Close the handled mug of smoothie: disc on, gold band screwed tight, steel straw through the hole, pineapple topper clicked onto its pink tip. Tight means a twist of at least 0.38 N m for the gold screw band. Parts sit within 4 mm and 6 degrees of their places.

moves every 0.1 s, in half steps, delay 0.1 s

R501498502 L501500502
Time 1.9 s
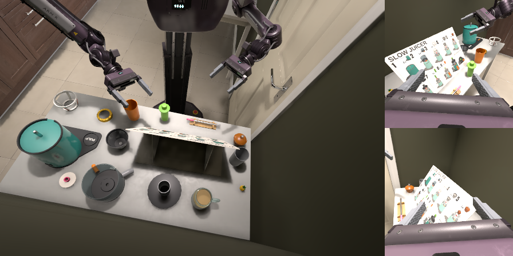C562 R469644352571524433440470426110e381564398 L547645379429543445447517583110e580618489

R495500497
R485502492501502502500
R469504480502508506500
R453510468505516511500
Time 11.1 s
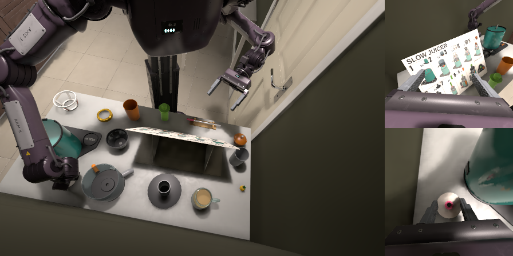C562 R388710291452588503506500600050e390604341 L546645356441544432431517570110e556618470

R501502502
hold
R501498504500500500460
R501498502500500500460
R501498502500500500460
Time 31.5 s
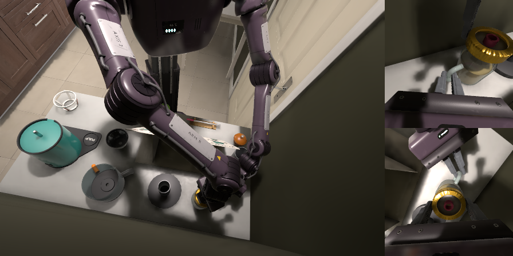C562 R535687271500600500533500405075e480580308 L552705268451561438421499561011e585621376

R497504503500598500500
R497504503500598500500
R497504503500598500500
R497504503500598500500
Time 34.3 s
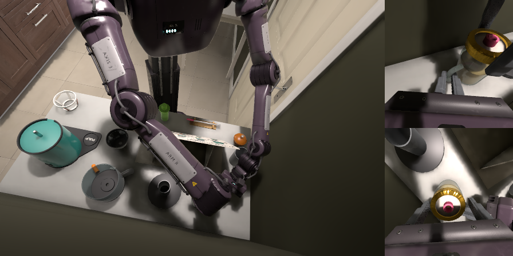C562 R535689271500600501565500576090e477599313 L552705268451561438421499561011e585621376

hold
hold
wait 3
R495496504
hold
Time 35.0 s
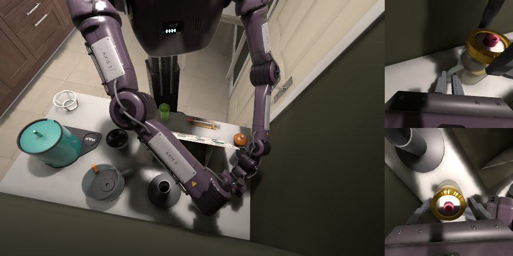C562 R535688271500600501565500576090e476599313 L552705268451561438421499561011e585621376

hold
hold
R497496505500486500500
R497496505500468500500
R497496503499444498500
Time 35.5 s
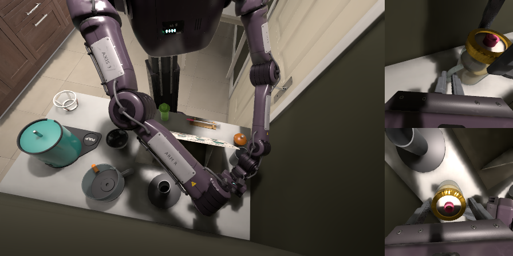C562 R534688271499600501561500579090e476599313 L552705268451561438421499561011e585621376

R497496503499422498500
R497496503500408500500
R497498503498402501500
R497498503499400498500
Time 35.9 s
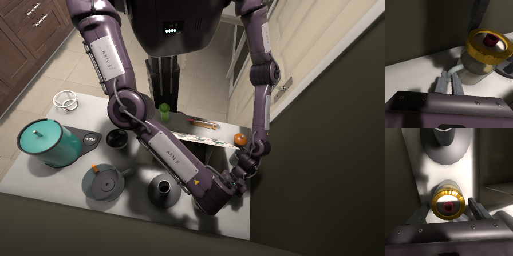C562 R534688271500600501510500600090e476598312 L552705268451561438421499561011e585621376

R497496503500400500500
R497496503500400500500
R497496503500400500500
R497496503499400498500
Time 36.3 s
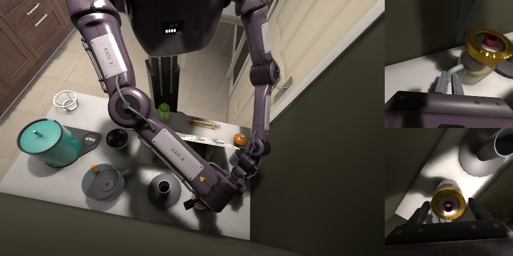C562 R534688271500600500437499578090e477595311 L552705268451561438421499561011e585621376

R497498505499400498500
R497496503498400501500
R497496503500400500500
R497498503500398500500
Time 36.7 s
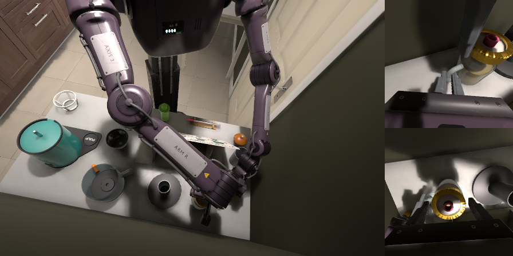C562 R534688271500600500401500511090e477592310 L552705268451561438421499561011e585621376

R497496503499400498500e509478493
R497496503499400498500
R496496501500400500500
R497498503500400500500
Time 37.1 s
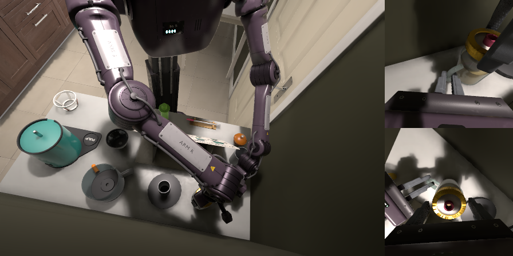C562 R535688271500600500422500438090e477588308 L552705268451561438421499561011e585621377

R497496505500400500500
R495498506500406500500
R497498503499414498500
R497498503499434498500
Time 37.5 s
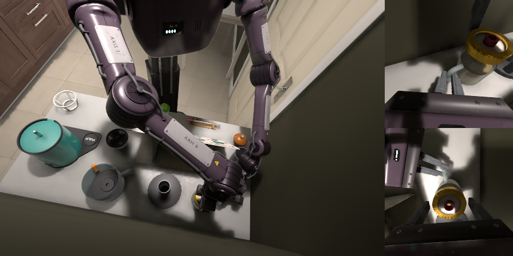C562 R535687271500600500478500403090e479584308 L552705268451561438421499561011e585621377

R497496503500460500500
R497498503500482500500
hold
hold
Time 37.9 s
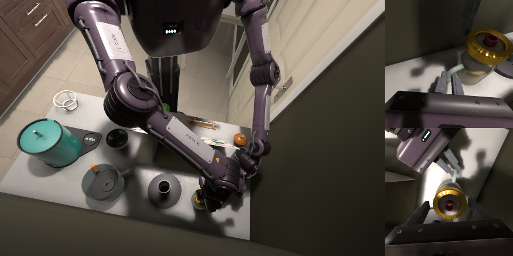C562 R535687271500600500521500402090e479581307 L552705268451561438421499561011e585621377

R497498503500500500492
hold
hold
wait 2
R497498503500500500492
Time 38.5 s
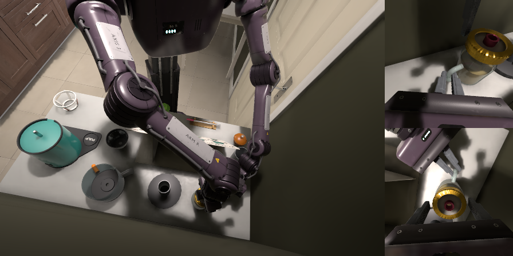C562 R534687271500600500522500402082e479581307 L552705268451561438421499561011e585621377

hold
R497498505500500500492
hold
hold
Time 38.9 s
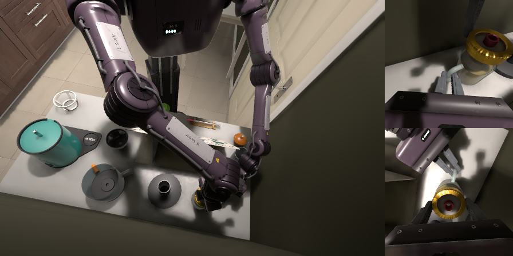C562 R534687271500600500522500402075e479581307 L552705268451561438421499561011e585621377

R497498505500502500500
R497498505500514500500
R497498505500530500500
R497498503502554499500
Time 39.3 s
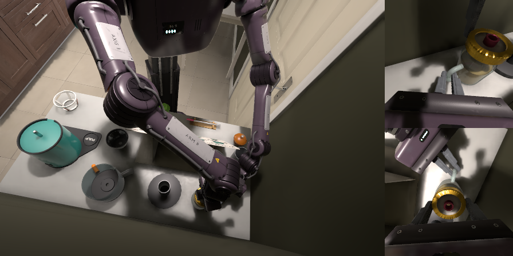C562 R534687271500600500517500401075e479582307 L552705268451561438421499561011e585621377

R497498503502578499500
R497498505500590500500
R497498505500596500500
R497498505500598500500
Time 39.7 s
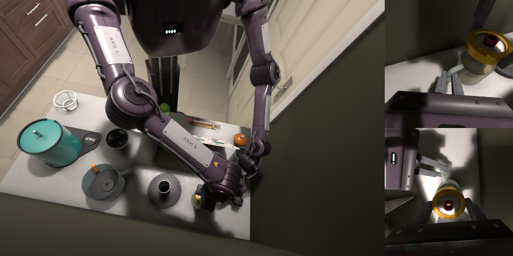C562 R535688271500600500463500407075e478585308 L552705268451561438421499561011e585621377

R497500503500598500500
R497500503500598500500
R497500503500600500500
R497500503500600500500
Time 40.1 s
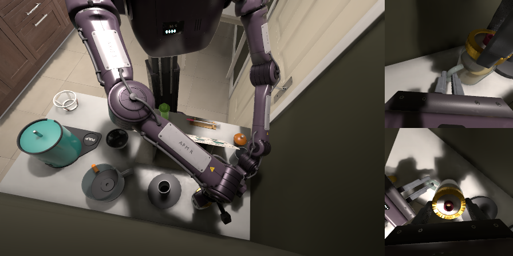C562 R535688271500600500409500458075e477589309 L552705268451561438421499561011e585621377

R497500505500598500500
R497500505500598500500
R497500505502598499500
R497500505502598499500
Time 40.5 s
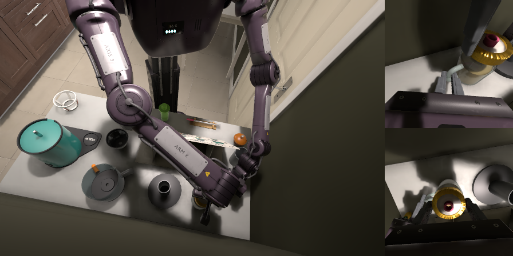C562 R535688271500600499403500524075e476593310 L552705268451561438421499561011e585621377

R495500506500598500500
R495500506502598499500
R495500506502598499500
R495500506502594499500
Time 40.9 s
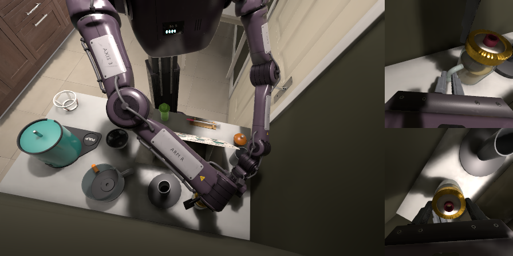C562 R535688271500600499446501584075e476596311 L552705268451561438421499561011e585621377

R495500506502586499500
R497500503502564499500
R495500497500544500500
R497500497498524501500
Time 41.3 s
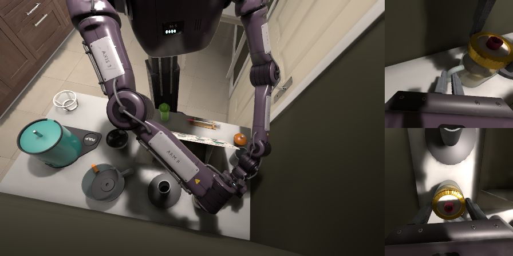C562 R534688272500600501513499599075e476598312 L552704268451561438421499561011e585621376

hold
hold
R497498497498506499515 L496500507499500498517
hold
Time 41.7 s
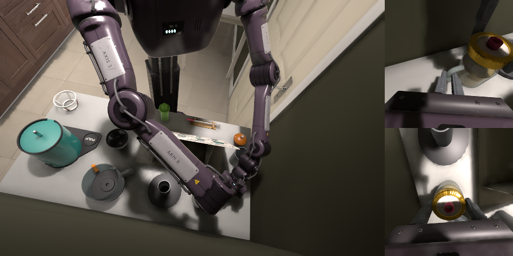C562 R534688272500600501521499598075e476598312 L552704268451561437421499561011e585621376

hold
hold
hold
hold
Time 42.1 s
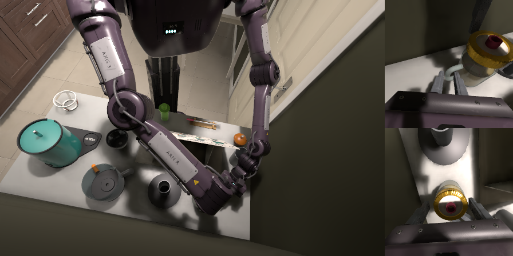C562 R534688271500600500523500597090e476599312 L552705268452561438420499561028e585621377

R497496503 L501494504
R497484503 L506486513
R497466503 L514478521
R497444503 L521472529
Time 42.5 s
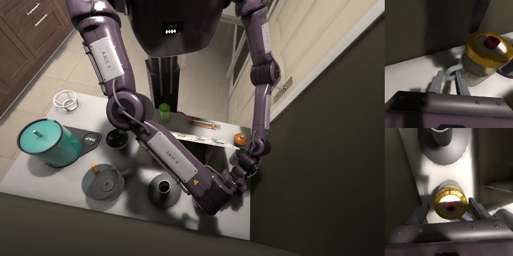C562 R534687271500600500523500597090e475598312 L552704269452561437421500561028e587621379

R499430504 L527468536504496499500
R500426508500498500500e497448476 L539470533516482498500
R500428515500494500500e491426469 L548476528526470497522
R499418525501480498500e479418469 L557484525532458495500
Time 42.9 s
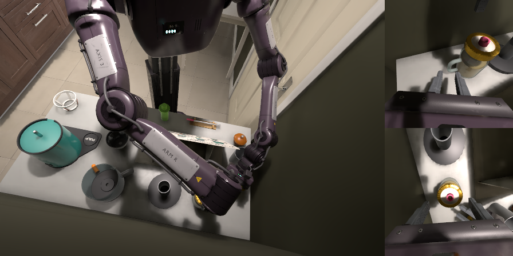C562 R535673272501600500523500597090e471592307 L559698276457565438417497555028e596621388

R501408541502462493460e469418471 L561494524536450494500
R504404557503448489460e462414476 L561502524535448492500
R508408571502438485460e458414483 L559506523532450489500
R508422587499430482460e453422489 L557512523527454486500
